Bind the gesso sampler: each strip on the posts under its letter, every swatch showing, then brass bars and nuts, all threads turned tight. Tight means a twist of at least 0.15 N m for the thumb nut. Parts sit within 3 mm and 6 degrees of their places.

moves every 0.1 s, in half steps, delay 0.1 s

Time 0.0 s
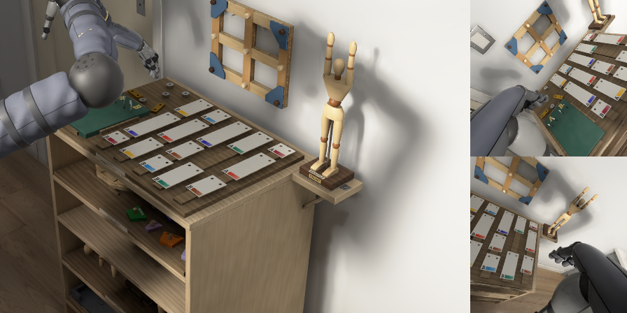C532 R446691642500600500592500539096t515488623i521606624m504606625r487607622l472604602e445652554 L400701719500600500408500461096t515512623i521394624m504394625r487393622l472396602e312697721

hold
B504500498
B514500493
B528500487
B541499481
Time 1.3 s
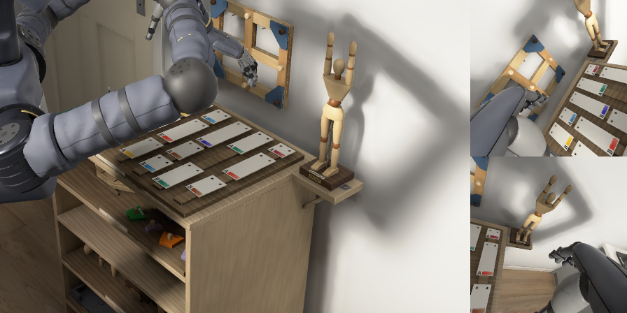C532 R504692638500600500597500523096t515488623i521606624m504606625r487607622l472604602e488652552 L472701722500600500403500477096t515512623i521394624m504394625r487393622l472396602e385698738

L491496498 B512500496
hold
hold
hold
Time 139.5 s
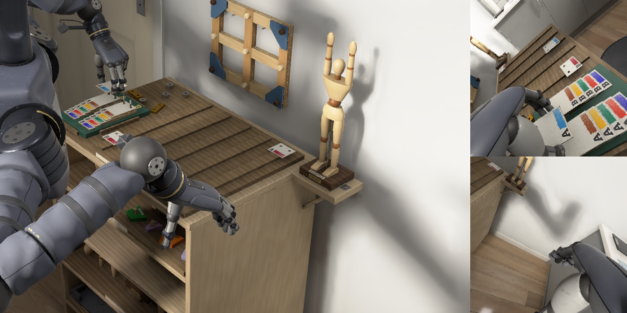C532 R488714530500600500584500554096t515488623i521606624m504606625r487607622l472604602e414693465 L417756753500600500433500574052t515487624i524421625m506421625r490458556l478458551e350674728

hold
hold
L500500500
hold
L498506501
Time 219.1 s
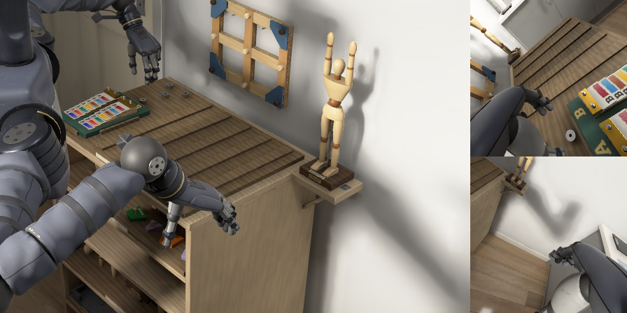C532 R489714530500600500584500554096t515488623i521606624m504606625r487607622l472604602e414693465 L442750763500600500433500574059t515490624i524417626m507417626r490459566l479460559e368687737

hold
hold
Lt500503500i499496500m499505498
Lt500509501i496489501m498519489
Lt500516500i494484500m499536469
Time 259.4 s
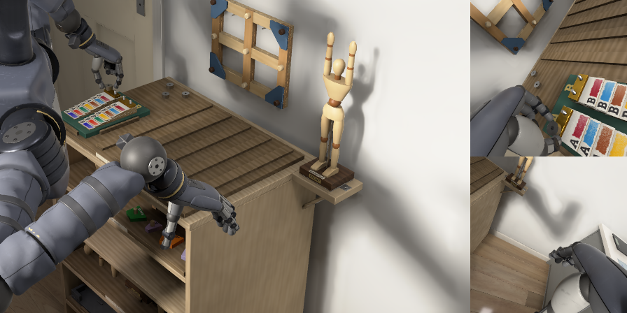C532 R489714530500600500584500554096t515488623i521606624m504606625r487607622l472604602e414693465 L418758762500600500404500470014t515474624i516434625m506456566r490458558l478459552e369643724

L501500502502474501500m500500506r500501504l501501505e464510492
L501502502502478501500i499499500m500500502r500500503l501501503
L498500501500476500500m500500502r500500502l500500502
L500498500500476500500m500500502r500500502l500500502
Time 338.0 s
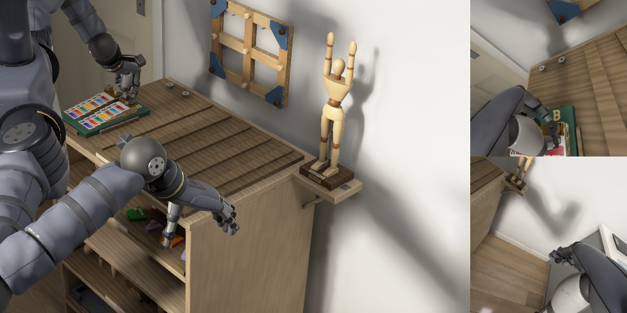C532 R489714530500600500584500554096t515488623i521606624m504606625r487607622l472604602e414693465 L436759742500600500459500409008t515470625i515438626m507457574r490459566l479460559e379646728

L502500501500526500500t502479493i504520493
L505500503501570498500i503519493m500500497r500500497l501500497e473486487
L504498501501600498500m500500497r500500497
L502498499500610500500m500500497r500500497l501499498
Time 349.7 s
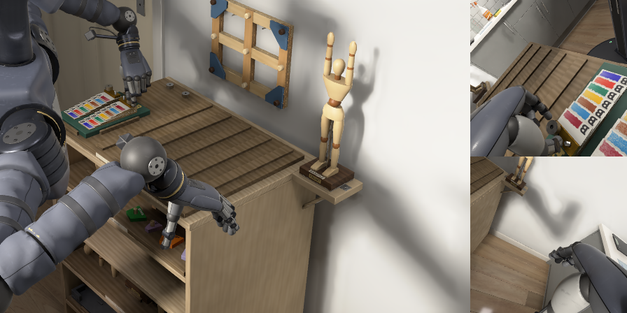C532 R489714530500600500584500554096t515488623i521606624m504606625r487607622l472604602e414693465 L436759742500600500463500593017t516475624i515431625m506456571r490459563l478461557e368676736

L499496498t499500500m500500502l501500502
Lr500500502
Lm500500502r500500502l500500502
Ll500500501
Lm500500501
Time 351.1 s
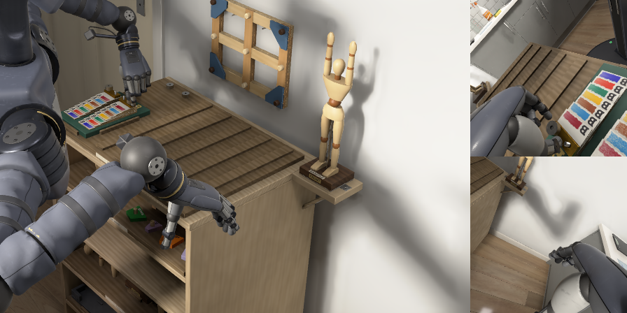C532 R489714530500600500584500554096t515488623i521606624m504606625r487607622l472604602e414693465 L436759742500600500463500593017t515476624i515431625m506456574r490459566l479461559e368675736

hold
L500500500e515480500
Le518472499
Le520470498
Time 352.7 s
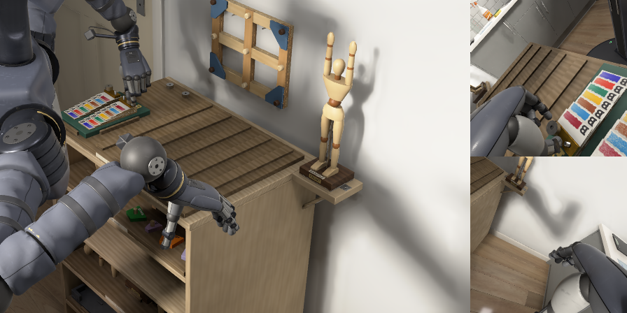C532 R489714530500600500584500554096t515488623i521606624m504606625r487607622l472604602e414693465 L436759742500600500463500593017t515476624i515431625m506456574r490459566l479461559e393652732

L498494501e515488494
L498488501e494492495
L498480501e490488495
L502476501500498500500e494486493
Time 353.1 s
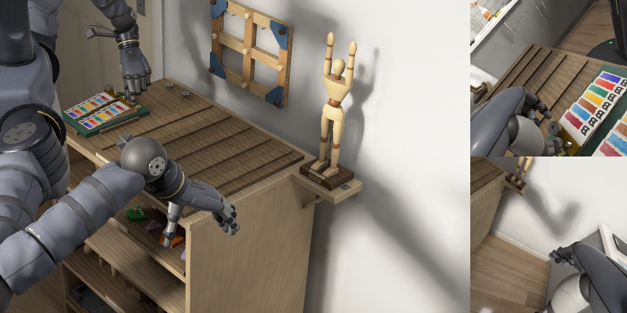C532 R489714530500600500584500554096t515488623i521606624m504606625r487607622l472604602e414693465 L436757742500600500463500593020t515477624i515429625m506456574r490459566l479461559e394649731

L510474507501490502500
L517476514501480502500
L523484522500468500500
L529492527500458500500
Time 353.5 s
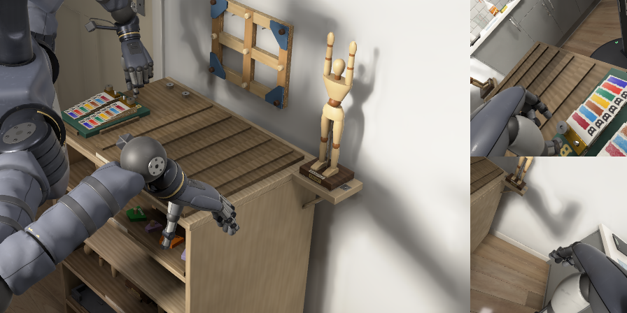C532 R489714530500600500584500554096t515488623i521606624m504606625r487607622l472604602e414693465 L439752744500600500453500588020t515477624i515429625m506456574r490459566l479461559e394647729

L532498530500450500500
L534500532502444499500
L534502530501438498500
L531504528499434498500
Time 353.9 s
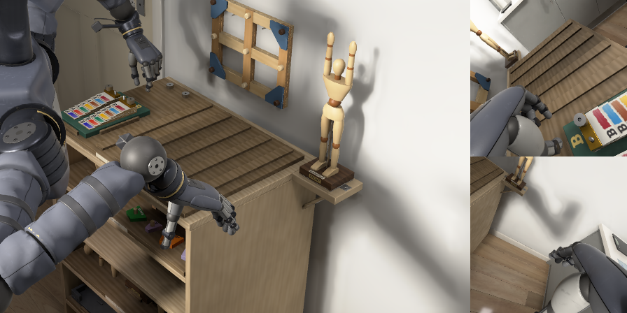C532 R489714530500600500584500554096t515488623i521606624m504606625r487607622l472604602e414693465 L446751751500600500423500564020t515477624i515429625m506456574r490459566l479461559e392647729

L529506529500430500500
L532506530502428499500
L534506530502426499500
L533506528500424500500
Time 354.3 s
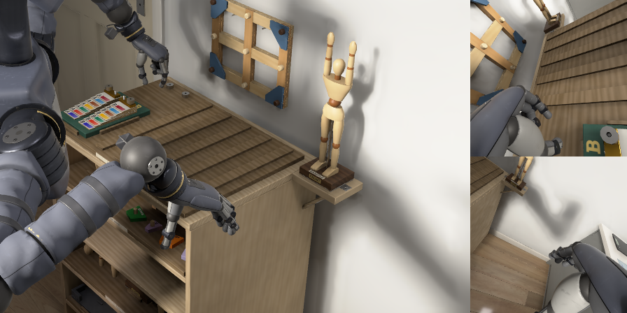C532 R489714530500600500584500554096t515488623i521606624m504606625r487607622l472604602e414693465 L454753758500600500400500508020t515477624i515429625m506456574r490459566l479461559e392645728

L533506528500424500500
L534506530502424499500
L534504530502424499500
L531506528502426499500e515516508
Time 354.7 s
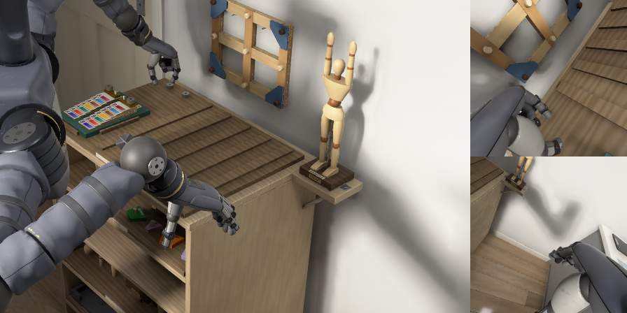C532 R489714530500600500584500554096t515488623i521606624m504606625r487607622l472604602e414693465 L460754764500600500409500458020t515477624i515429625m506456574r490459566l479461559e395646728

L531508528502430499500e519526513
L531512528500432500500e531528512
L532514530501438502500
L529518527501442502500
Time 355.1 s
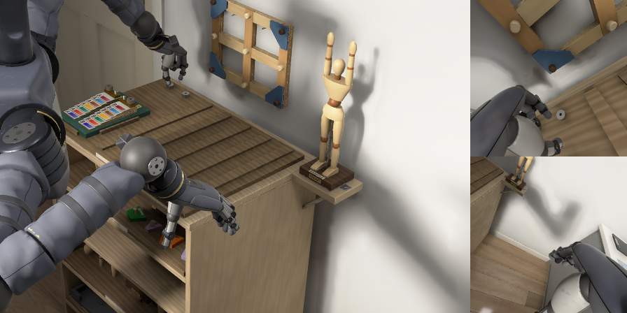C532 R489714530500600500584500554096t515488623i521606624m504606625r487607622l472604602e414693465 L467756770500600499443500418020t515477624i515429625m506456574r490459566l479461559e403651730

L525520522502448499500
L518522518502454499500
L512524513502464499500
L508522506500474500500
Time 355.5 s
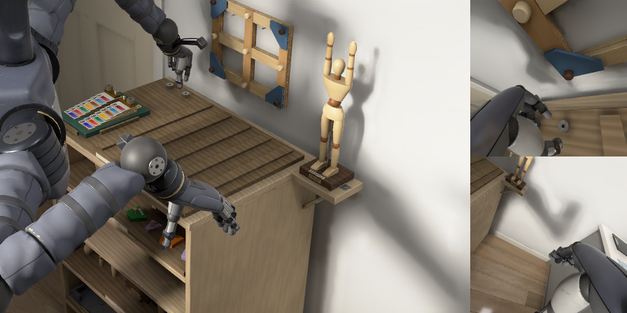C532 R489714530500600500584500554096t515488623i521606624m504606625r487607622l472604602e414693465 L472761774500600500477500403020t515477624i515429625m506456574r490459566l479461559e413657731

L505518503500486500500
L502512501
hold
hold
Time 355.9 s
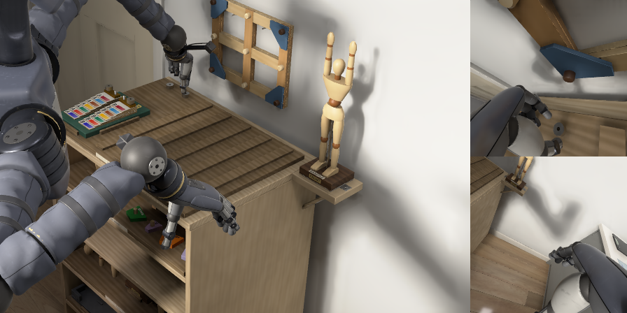C532 R489714530500600500584500554096t515488623i521606624m504606625r487607622l472604602e414693465 L473764775500600500487500401020t515477624i515429625m506456574r490459566l479461559e416659730

L501510502
L501520504
L501524504e515514500
L499520502e514508498
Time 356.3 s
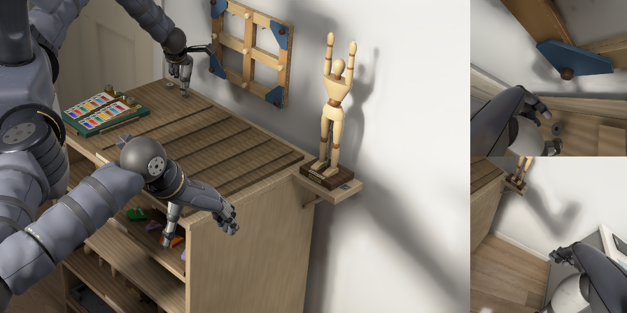C532 R489714530500600500584500554096t515488623i521606624m504606625r487607622l472604602e414693465 L473767775500600500486500401020t515477624i515429625m506456574r490459566l479461559e418661731

L498514501
L499508498
L500504500
hold
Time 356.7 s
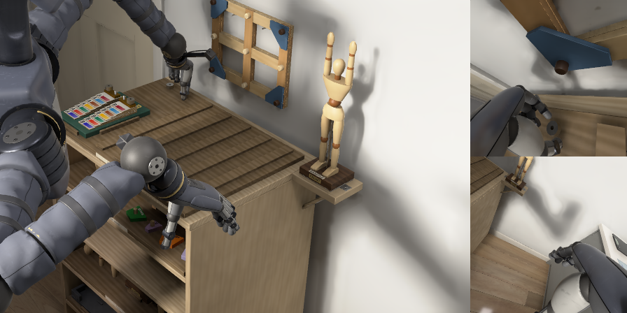C532 R489714530500600500584500554096t515488623i521606624m504606625r487607622l472604602e414693465 L473770775500600500486500401020t515477624i515429625m506456574r490459566l479461559e419662730

hold
hold
Lt500495500i500505500
hold
Lt500495500i500505500
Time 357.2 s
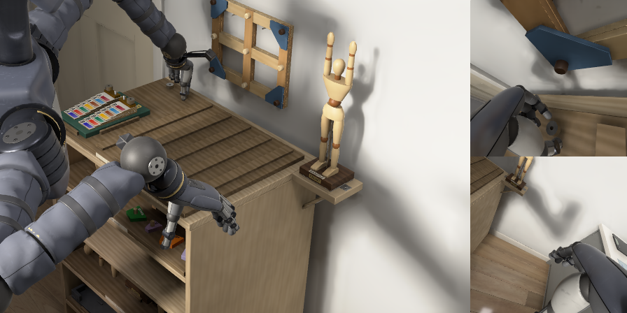C532 R489714530500600500584500554096t515488623i521606624m504606625r487607622l472604602e414693465 L473770776500600500486500401017t515475624i515431625m506456574r490459566l479461559e419662730

Lt500496500i500505500
Lt500496500i500505500
Lt500496500i500505500
Lt500498499i500503499
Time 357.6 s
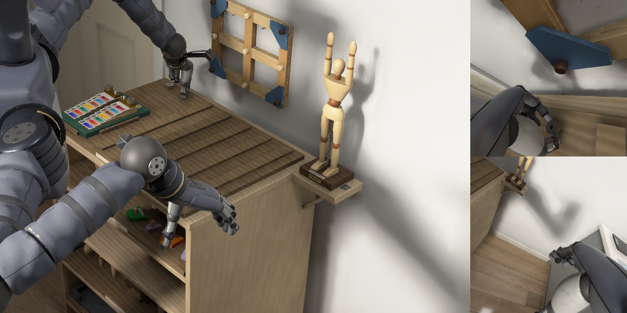C532 R489714530500600500584500554096t515488623i521606624m504606625r487607622l472604602e414693465 L473770776500600500486500401010t515471625i515436626m506456574r490459566l479461559e419662730

Lt500493498i501508498m500500499r500500499l500500499
Lt501487496i502513496m500500497r500500497l501500497
Lt501486496i502514495
Lt501485496m500500497r500500497l501499497
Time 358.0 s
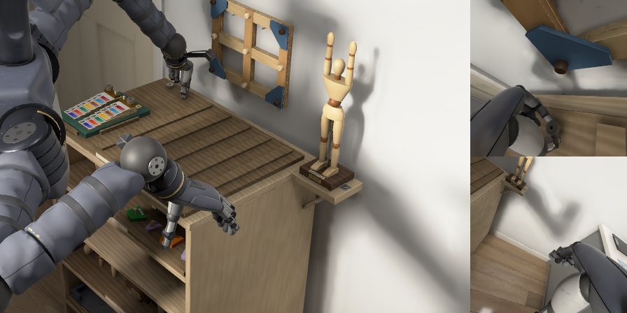C532 R489714530500600500584500554096t515488623i521606624m504606625r487607622l472604602e414693465 L473770776500600500486500401008t515470624i515438625m506456572r490459563l479461557e419662730

Lm500500497r500500497l501499497
Li502513496m500500497
Lm500500497r500500497l500500498
hold
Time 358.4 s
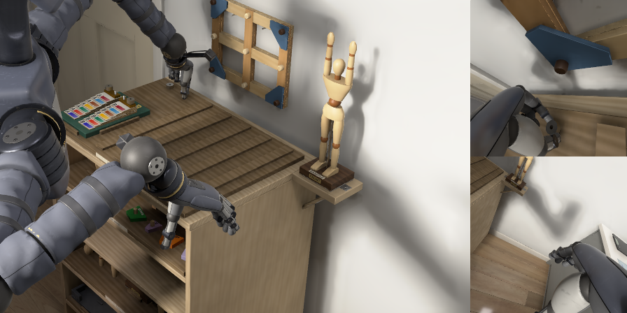C532 R489714530500600500584500554096t515488623i521606624m504606625r487607622l472604602e414693465 L473770776500600500486500401008t516469624i515438625m506456569r490459560l479460554e419662730

L500488500m500500497r500499497l500500498
L500470500
L492446494t500487496m500500497l500499499
L481424487500498500500r499499498l500499499
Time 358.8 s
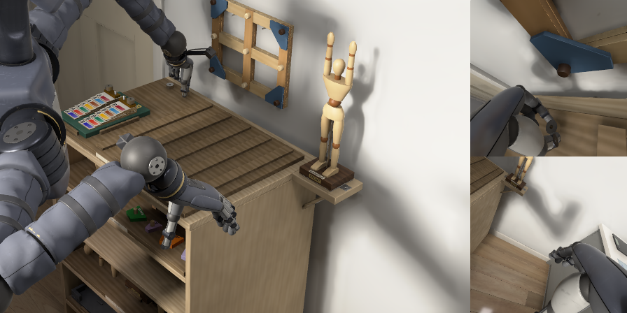C532 R489714530500600500584500554096t515488623i521606624m504606625r487607622l472604602e414693465 L472764775500600500486500401008t516469624i515438625m507456565r490459557l479460552e416658730

L464424475500496500500e447442491
L441444461500494500500m500499499r499499499l500499499e440444488
L423468452500492500500e438454487
L415488446500490500500e442464488
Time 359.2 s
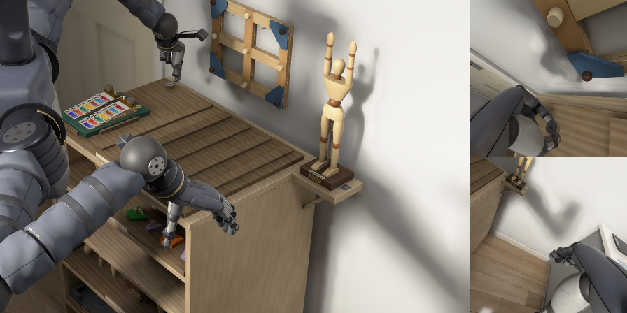C532 R489714530500600500584500554096t515488623i521606624m504606625r487607622l472604602e414693465 L463752769501600500490500401008t515469624i515438625m507455563r490458556l478459551e402647728

L415498444499490502500e449470488
L415500446499492502500e452472487
L415504446501492502500e456474486
L415506446500492500500e460478485
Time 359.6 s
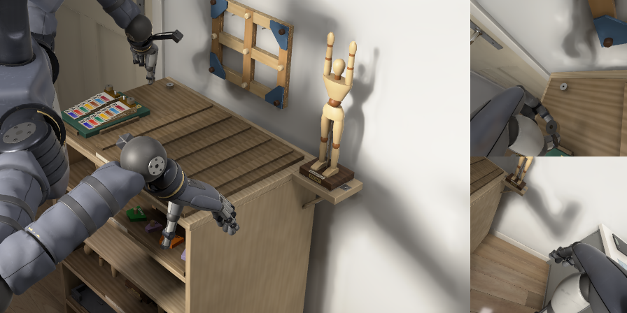C532 R489714530500600500584500554096t515488623i521606624m504606625r487607622l472604602e414693465 L444751757500600500496500400008t515469624i515438625m507455563r489458556l478458551e391641725

L430512454e470488490
L451520468499498502500
L472520483499498502500
hold
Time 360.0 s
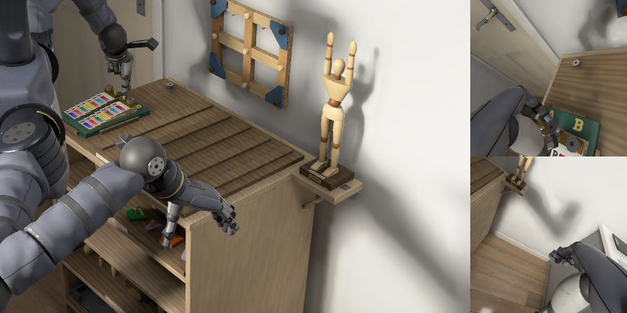C532 R489714529500600500584500554096t515488623i521606624m504606625r487607622l472604602e413693465 L431754748500600500500500400008t515469624i515438625m507455563r489458556l478458551e386640725

hold
hold
L499502498
L499506498
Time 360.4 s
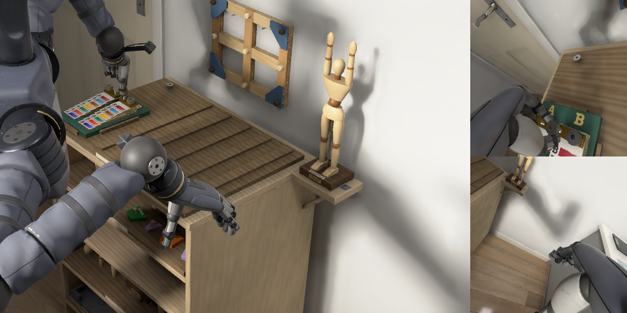C532 R489714530500600500584500554096t515488623i521606624m504606625r487607622l472604602e413693465 L430755748500600500500500400008t515469624i515438625m507455563r489458556l478458551e386640725

L500506500
L500504500
L500504500
hold
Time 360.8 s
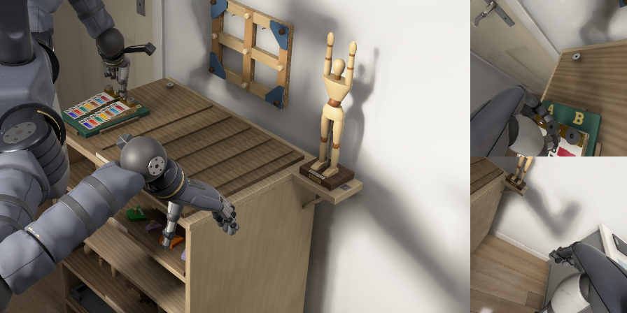C532 R489714530500600500584500554096t515488623i521606624m504606625r487607622l472604602e413693465 L430756748500600500500500400008t515469624i515438625m507455563r489458556l478458551e386641726

L500504500
L500504500
L500504500
hold
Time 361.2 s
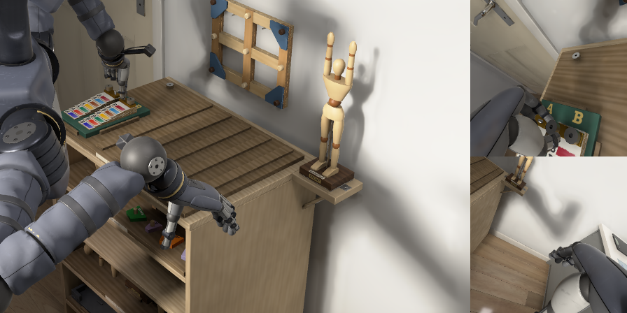C532 R489714530500600500584500554096t515488623i521606624m504606625r487607622l472604602e413693465 L430757748500600500500500400008t515469624i515438625m507455563r489458556l478458551e386642727

hold
hold
L500500500
L501502502
L501504502
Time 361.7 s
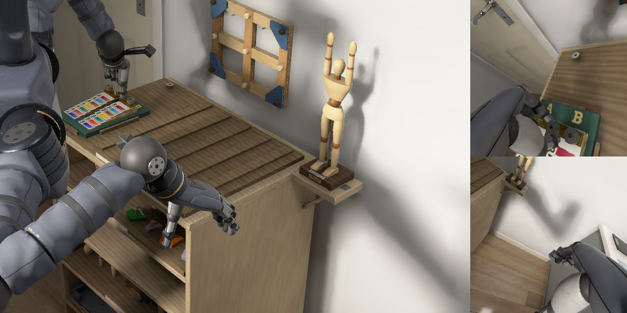C532 R489714530500600500584500554096t515488623i521606624m504606625r487607622l472604602e413693465 L430757748500600500500500400008t515469624i515438625m507455563r489458556l478458551e386643727

L500504500500508500500
L501500502502546499500
L502498501501588498500e459480481
L502498501499608498500
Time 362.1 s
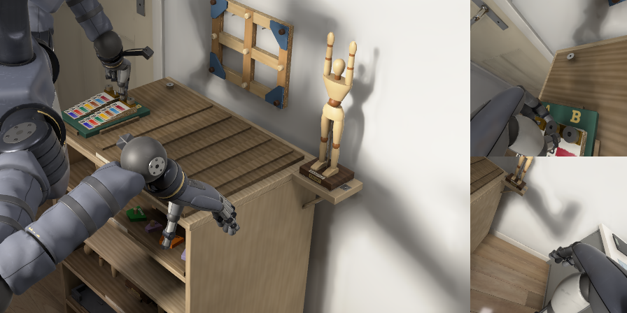C532 R489714530500600500584500554096t515488623i521606624m504606625r487607622l472604602e414693465 L431758748500600500476501403008t515470624i515439625m507455563r489458556l478458551e382641725

L500498500500612500500
L500500500500610500500
L500500500500610500500
L498500501500612500500
